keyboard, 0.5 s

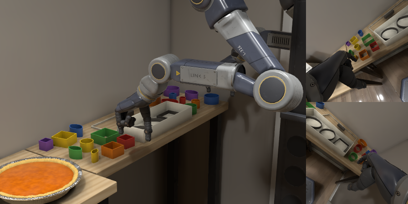R 241 508 1711, -1 100 0, -85 -1 53, 53, tips 15 0 125, 15 92 126, 6 44 74, -10 40 66, -21 39 60. L -57 510 1300, 0 100 0, 83 0 -55, 53, tips 15 0 125, 15 -92 126, 6 -44 74, -10 -40 67, -21 -39 60. Base. Camera 611, 0 31 95, 100 1 0

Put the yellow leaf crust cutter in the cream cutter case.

R> a79 f3 w73 q7 x29 thumb 0 17 0 index 0 -16 0 L> a95 f13 w28 q4 x29 thumb 0 -17 0 index 0 19 0
